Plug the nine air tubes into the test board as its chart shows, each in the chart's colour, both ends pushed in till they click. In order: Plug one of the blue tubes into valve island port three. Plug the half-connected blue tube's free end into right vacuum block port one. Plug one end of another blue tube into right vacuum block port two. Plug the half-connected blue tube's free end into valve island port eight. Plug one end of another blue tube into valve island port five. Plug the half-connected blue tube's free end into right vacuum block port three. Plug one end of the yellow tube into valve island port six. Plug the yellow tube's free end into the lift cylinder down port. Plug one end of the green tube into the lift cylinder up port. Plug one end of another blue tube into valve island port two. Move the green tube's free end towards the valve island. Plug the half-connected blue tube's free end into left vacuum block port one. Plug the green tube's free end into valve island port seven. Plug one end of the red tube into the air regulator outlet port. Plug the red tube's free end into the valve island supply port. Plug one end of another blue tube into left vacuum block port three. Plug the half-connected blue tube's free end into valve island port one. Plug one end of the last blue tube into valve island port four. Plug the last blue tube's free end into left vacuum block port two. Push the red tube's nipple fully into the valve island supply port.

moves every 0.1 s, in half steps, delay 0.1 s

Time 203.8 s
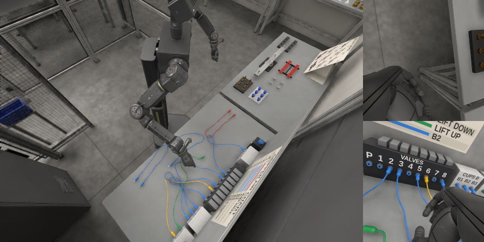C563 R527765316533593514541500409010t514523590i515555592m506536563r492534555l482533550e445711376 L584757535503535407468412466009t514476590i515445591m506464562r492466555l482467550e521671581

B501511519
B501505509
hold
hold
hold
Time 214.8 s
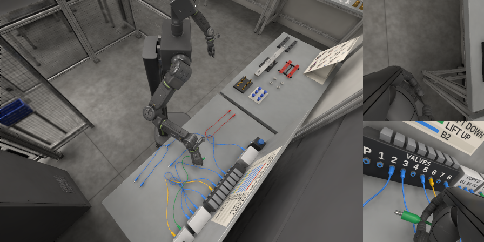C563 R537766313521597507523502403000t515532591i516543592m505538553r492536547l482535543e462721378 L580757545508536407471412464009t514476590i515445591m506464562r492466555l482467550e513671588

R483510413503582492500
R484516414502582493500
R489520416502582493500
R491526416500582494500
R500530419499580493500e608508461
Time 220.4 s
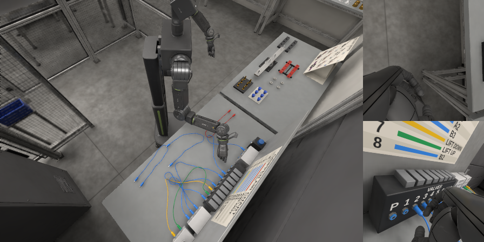C563 R580761320530593478479484404010t514524590i514556591m505536563r492534556l482533550e506738390 L580757545508536407471412464009t514476590i515445591m506464562r492466555l482467550e513671588

R541508617509448498500e458502513
R534508612511448498500e450494483
R523510612516448499500e445488463
R513512610517448501500e447486462
R502516609518448502500
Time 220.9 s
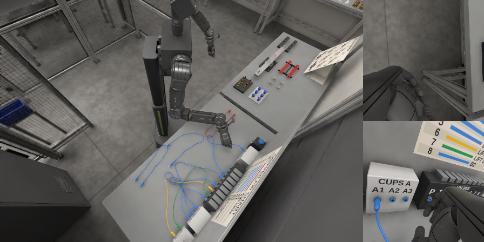C563 R588763345536593495514489402010t514524590i514556591m505536563r492534556l482533550e497738391 L580757545508536407471412464009t514476590i515445591m506464562r492466555l482467550e513671588

R492516602517450504500
R489512572514464504500
R491508541
hold
hold
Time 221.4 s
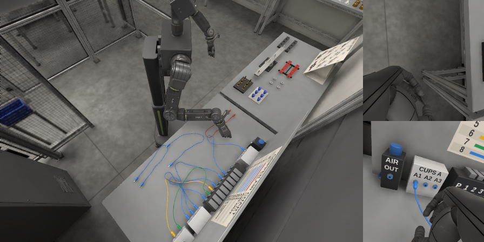C563 R588765363533593514541499409010t514524590i514556591m505536563r492534556l482533550e489736388 L580757545508536407471412464009t514476590i515445591m506464562r492466555l482467550e514671588

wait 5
R497498497
hold
hold
hold
B500501505
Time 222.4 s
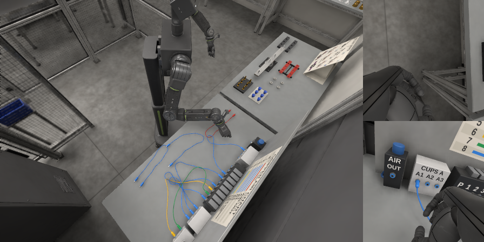C563 R588765364533593515543500410010t514524590i514556591m505536563r492534556l482533550e488736388 L580757545508536407471412464009t514476590i515445591m506464562r492466555l482467550e514671588

B500506517
B501511535
B501516550
B500519559
B500520561
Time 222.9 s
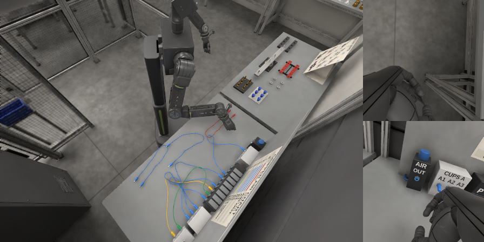C563 R599766381530593519553500415010t514524590i514556591m505536563r492534556l482533550e495736392 L570757560519536409475412460009t514476590i515445591m506464562r492466555l482467550e501671594

B501518557
B501515546
B500510530
B500504513
hold
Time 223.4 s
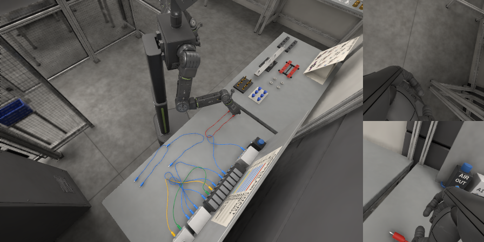C563 R609765410527593524566500425010t514524590i514556591m505536563r492534556l482533550e507736404 L551757582534535413482412457009t514476590i515445591m506464562r492466555l482467550e476671603

R500502494
hold
hold
R496502501
R494524500
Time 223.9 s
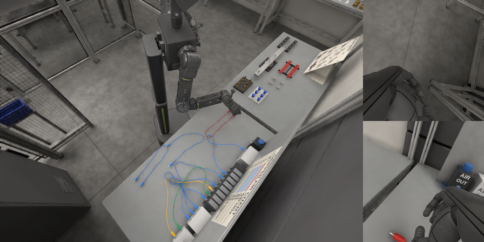C563 R610765409527593524566500425010t514524590i514556591m505536563r492534556l482533550e508736404 L551757581534536413482412457009t514476590i515445591m506464562r492466555l482467550e476671603

R493552498e490500507
R496586496e494498497
R497602494e499498490
R499580496e503498492
R497546497e503498494
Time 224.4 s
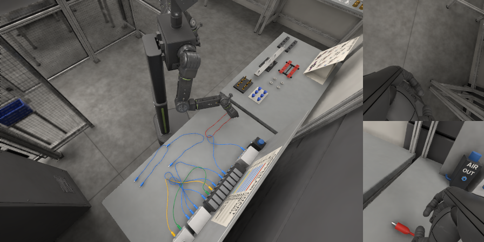C563 R609779409527593524566500425010t514524590i514556591m505536563r492534556l482533550e507736404 L551757581534536413482412457009t514476590i515445591m506464562r492466555l482467550e476671604

R497516497
hold
hold
hold
R506516500500502500500t500502500i500498500
R510532502i500497499m500500499r500500499l500500499
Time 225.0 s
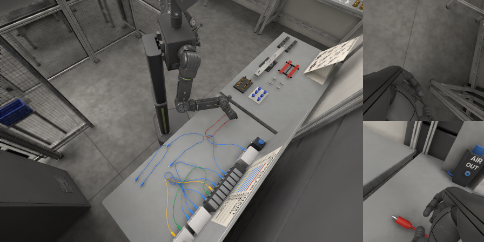C563 R609783409527593524566500425010t514524590i514556591m505536563r492534556l482533550e507736403 L551757581534536413482412457009t514476590i515445591m506464562r492466555l482467550e476671604

R511542503500504500500t500500501i500498500l500500499
R508540503t500499500l500500499
R504536502t500503499i500496499m500500499r500500499
R501530501t500500499i500499500m500500501r500500501l500500501
R499520499t500503499i500497499m500501500r499500500l501500500
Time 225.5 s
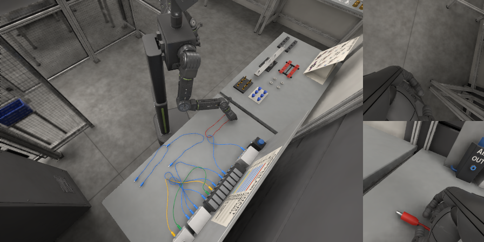C563 R611790410527593523565500424007t514525590i515553591m505536562r492534555l482533549e510737407 L551757581534536413482412457009t514476590i515445591m506464562r492466555l482467550e476671604

Rt500500501i500501501m500500501r500500501l500500501
Rt500501500i500499500
Rt500504499i501496499m500500498r500500498l500500498
Rt500507498i501492497m500500497
hold
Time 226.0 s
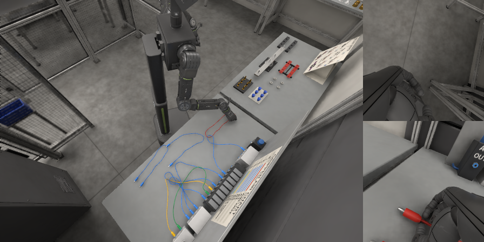C563 R611792410528593523565500424003t515527589i515551591m505536562r492534555l482533550e510737408 L551757581534535413482412457009t514476590i515445591m506464562r492466555l482467550e476671604

R500496497t501505498i501495498m500500497r500500498l501500498
R500480497t500504499i500496499r500500498
R500458497t500503500m500500497r500500498l501500498
R497434497t500501501i500499501r500500498l500500498e493494480
R497416497m500500497r500500498e494494476
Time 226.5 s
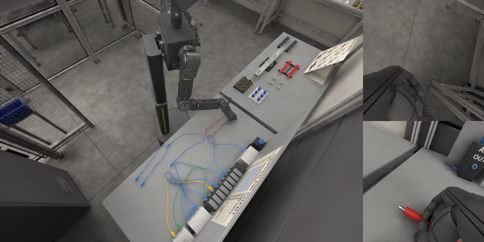C563 R612790410527593523565500424000t515532588i516545590m505536557r492534552l483533546e510737407 L551757581534536413482412457009t514476590i515445591m506464562r492466555l482467550e476671604

R499406499t500503499i500497499r500500498l500501498e498494477
R499420499t500504499i501496499m500501498r500501498e501494483
R499450499t500505498i501495498
Rt500506497i501494497m500501499r500501499l500501499
R499492499t500504498i500496498r500501499
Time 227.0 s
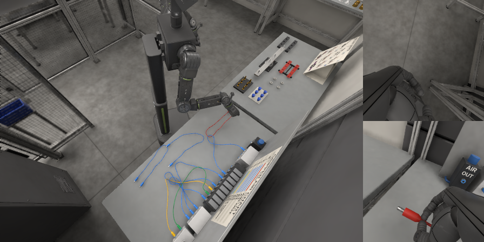C563 R611774409527593523565500424000t515532590i516545591m506537554r492534549l482534544e509736403 L551757581534536413482412457009t514476590i515445591m506464562r492466555l482467550e476671604

Rt500503499i500497499
Rm500500501
Rl500500501
Rr500500501
R499500499e505492476
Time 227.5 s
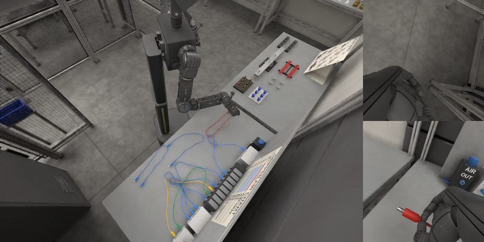C563 R611773410527593523565500424000t515532590i516545591m506537554r492535548l482535543e509736403 L551757581534536413482412457009t514476590i515445591m506464562r492466555l482467550e476671604

Re516476434
Re529458398
Re543444380
Rt501504498i501496498e554432381
R497500497t501505497i501495497r499501499l500500499e564424388
